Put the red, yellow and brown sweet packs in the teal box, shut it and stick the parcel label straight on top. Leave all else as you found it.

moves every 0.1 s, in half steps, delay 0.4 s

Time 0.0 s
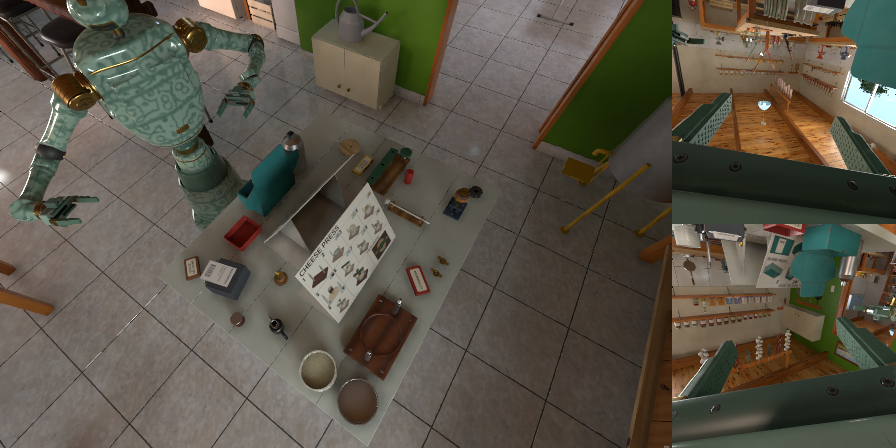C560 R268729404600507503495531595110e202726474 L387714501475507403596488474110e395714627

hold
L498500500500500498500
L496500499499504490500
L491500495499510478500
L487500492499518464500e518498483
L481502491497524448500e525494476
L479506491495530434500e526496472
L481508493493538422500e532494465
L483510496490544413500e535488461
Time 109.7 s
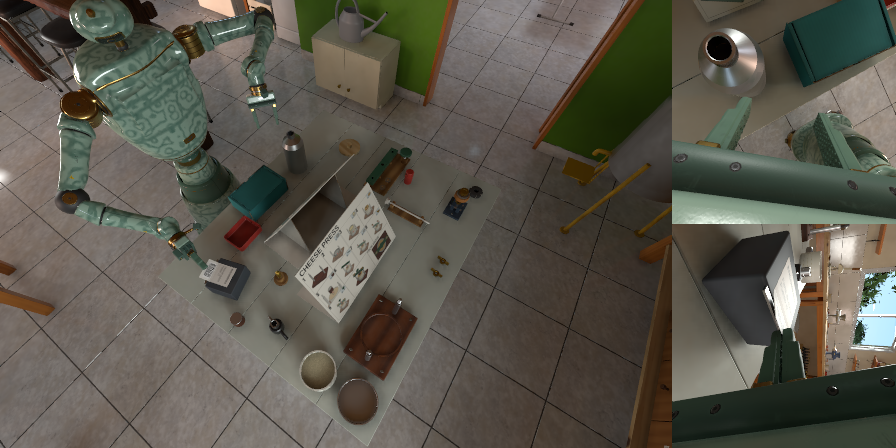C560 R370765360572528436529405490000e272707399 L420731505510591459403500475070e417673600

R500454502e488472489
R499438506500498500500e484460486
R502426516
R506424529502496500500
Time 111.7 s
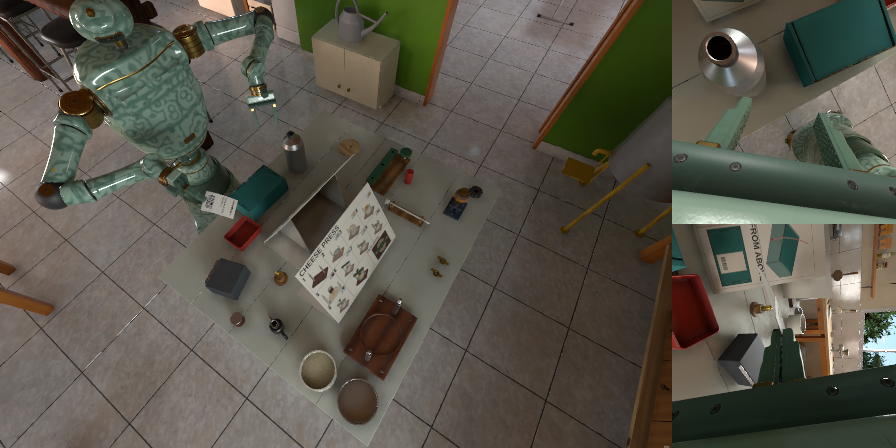C560 R377723409583534456531406485000e270693395 L420731505510591459403500475070e417673600

hold
B500507496
B499519490
B498531484
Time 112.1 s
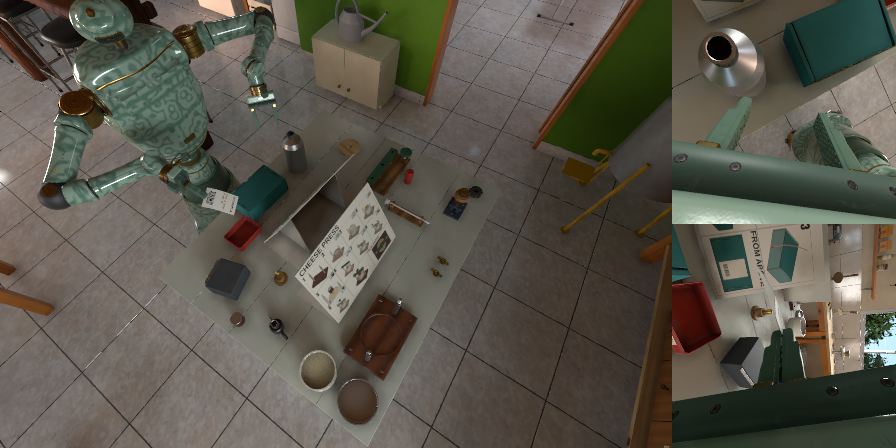C560 R377722411583534456530406484000e272693395 L420731505510591459403500475070e417673600

R503496508 B498539479
B498543477
B498541478
B498535481
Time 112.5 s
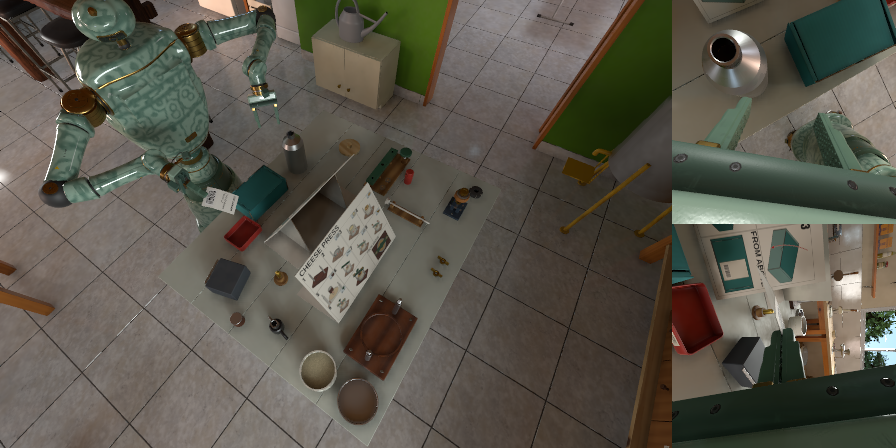C560 R377722413582534455530406483000e272693398 L422731506509591459403500477070e420673602

B498525487
B499512493
hold
hold
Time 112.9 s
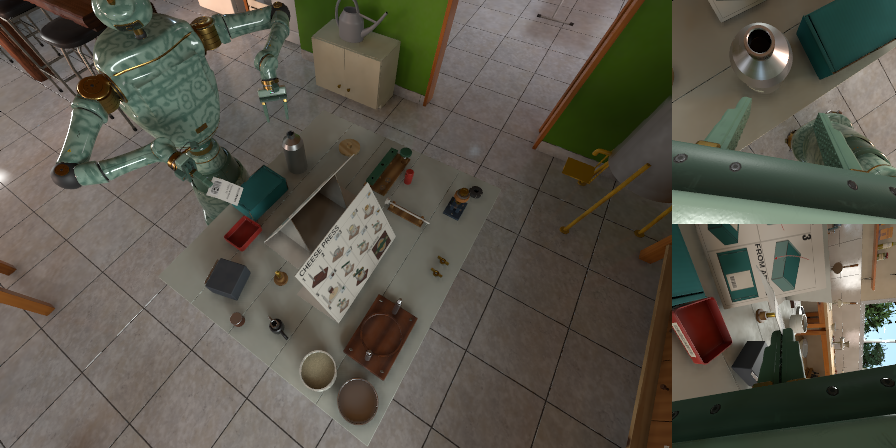C560 R380722424579534449529406482000e273693415 L431731514507591458401500484070e434673608

hold
hold
hold
hold
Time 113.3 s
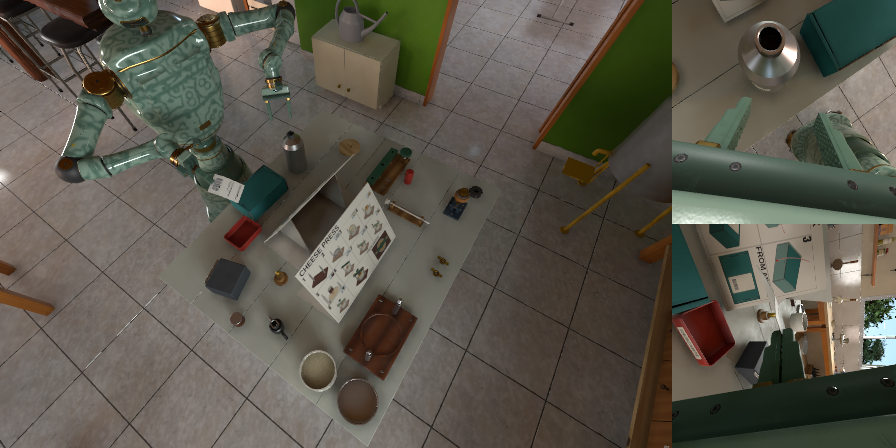C560 R380722426578534448529406481000e274693421 L433731515506591458401500486070e440673610

hold
hold
hold
R503506508500502500500 L497494490500502500460
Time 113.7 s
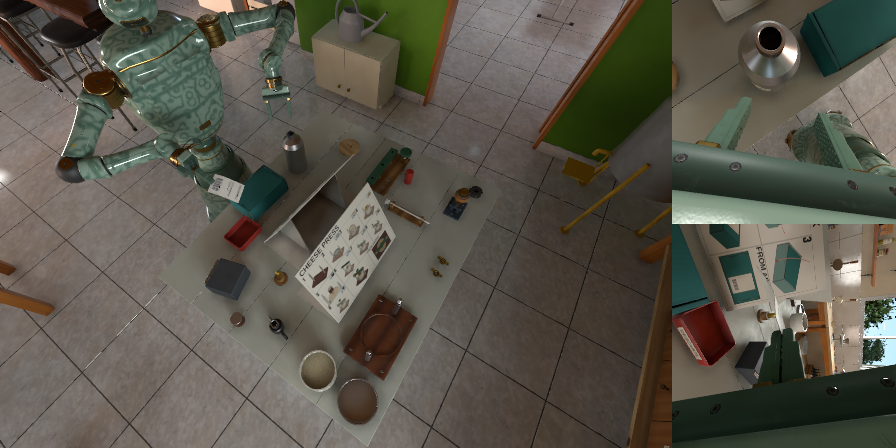C560 R380722426578534448529406481000e274693421 L433731515506591458401500486070e440673610

R506514517498506500500 L495486476500502500460
R514524530496512501500 L492478457500504500460
R520532542494516501500 L490470439500506500463
R525542553494520501500 L486466425500508500500
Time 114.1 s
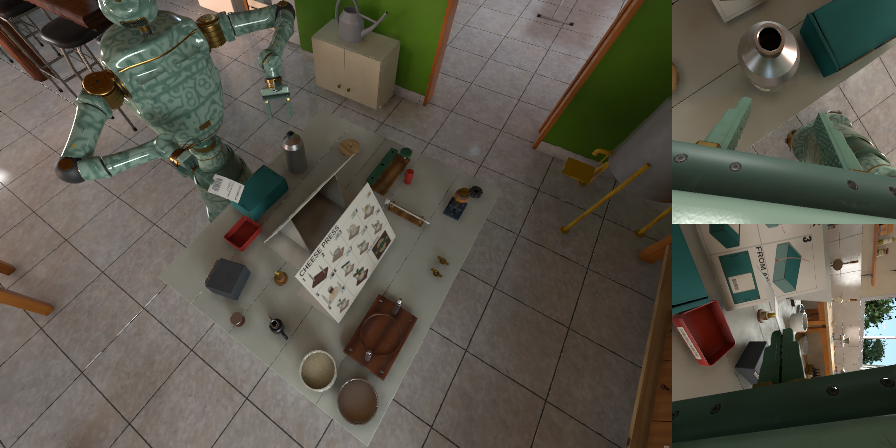C560 R380722426578534448529406481000e274693421 L433731515506591458401500486070e440673610

R526550561492524501500 L484466415500510500500
R527552567492524501500 L484484415500510500500
R530552569492524501500 L485508419498508500500
R529552567492524501500e575586589 L486536425498508498500
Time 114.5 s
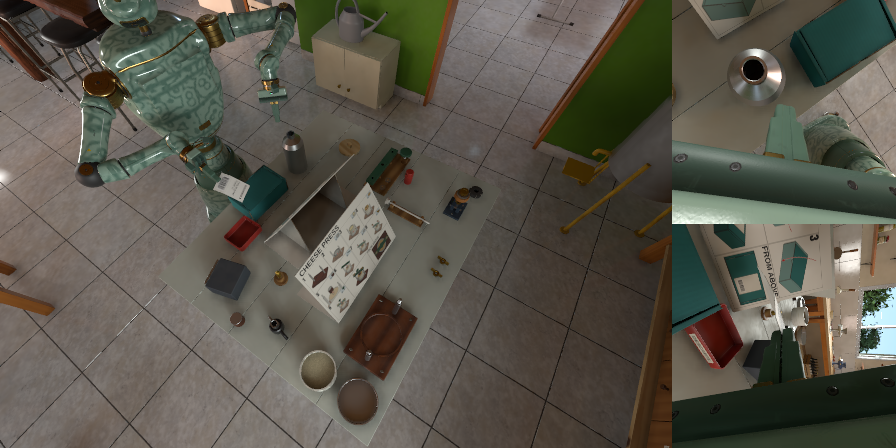C560 R384728433573533440527406482000e283701422 L431726504504591458401500489000e442671601

R527552567492524501500e565574594 L486558429498510498500
R522546560494522501500e551558590 L489572433498510500500
R519538552494518499500 L489576435498510500500
R513528539496512501500 L488572443498508498500
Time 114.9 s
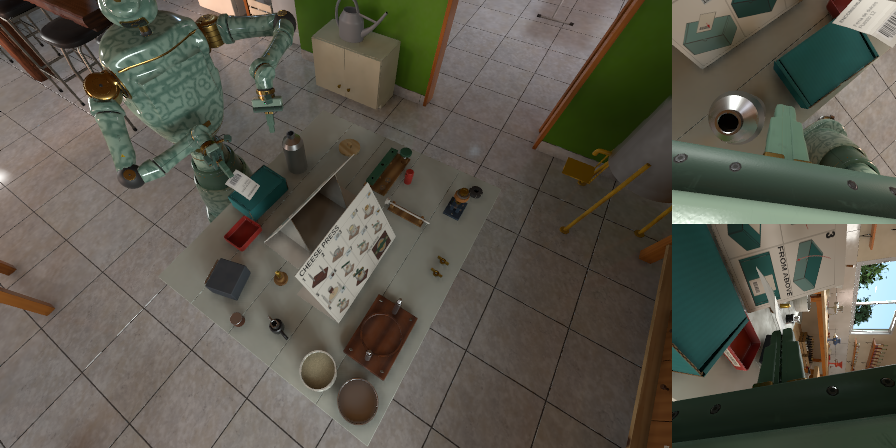C560 R390739447561530426525405482000e302721435 L427725486501591458400499496000e443669583

R507516525498508500500 L489562451500506498500
R504506512 L493544467500504498500
L497530478
L499516490498502498500
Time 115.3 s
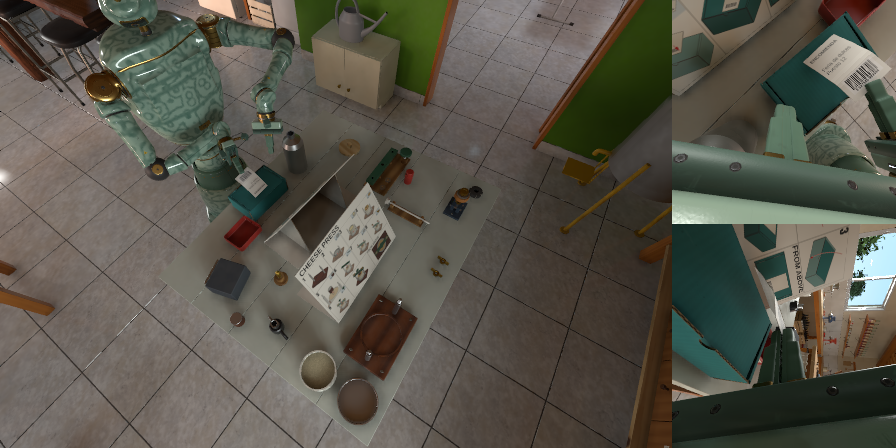C560 R395747457550526417522404483000e314734454 L425738474498591458400499503000e441678568

hold
hold
hold
hold
